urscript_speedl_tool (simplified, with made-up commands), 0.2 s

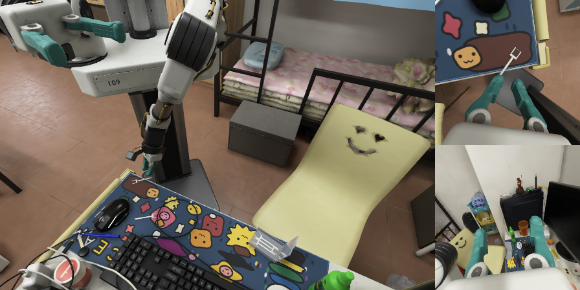R -152 100 266, 88 7 -46, -46 -4 -89, 72. L -242 622 474, -29 92 -25, -64 0 77, 14. Camera 655, 1 72 69, 100 -2 0

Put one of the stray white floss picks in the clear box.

right: speedl(in_tool([0.000, 0.000, 0.000, 0.00, 0.00, 0.00]), a=5)
right: rq_move(0)
left: speedl(in_tool([-0.008, -0.020, 0.014, 0.24, 0.00, -0.60]), a=5)
left: rq_move(152)
